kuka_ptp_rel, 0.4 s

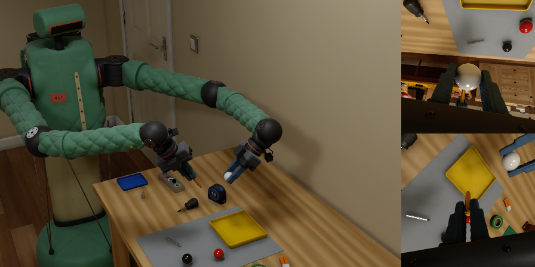R joints 84 -6 -59 46 84 -81 -110, 988 281 246, 4 55 -83, 39 76 52, 8. L joints 88 40 -77 47 -58 97 92, 999 415 215, -10 -65 -75, 99 -16 1, 33. Torso joints 584. Camera 2347 -207 1117, -84 32 -44, 37 93 -2

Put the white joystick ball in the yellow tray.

R: PTP_REL {A1 1.45, A2 -0.03, A3 -9.32, A4 3.62, A5 -7.63, A6 1.13, A7 0.24}
R: GRIP(0.4)
L: PTP_REL {A1 1.32, A2 -1.50, A3 -5.12, A4 0.25, A5 -9.30, A6 -1.10, A7 -6.86}
L: GRIP(23.9)
SET_torso({t1 1.0})
